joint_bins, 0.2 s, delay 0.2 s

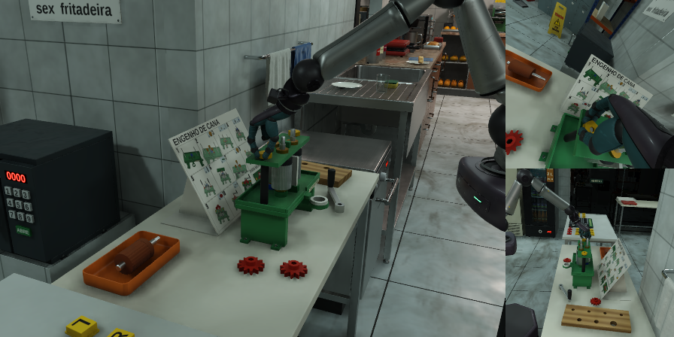R joints 8 32 3 93 -39 27 60, 633 -97 994, 0 3 -100, 82 -58 -2, 14, tips 24 36 122, 25 60 124, 6 70 126, -10 42 57, -22 41 51. Torso joints 692. Base. Camera 613 1074 1380, 4 -94 -34, -100 -5 1

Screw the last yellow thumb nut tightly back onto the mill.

128 127 128 128 128 128 128 0 128 124 130 128 130 129 128 129 128 128 128 128 128 128 128 128 128 128 128
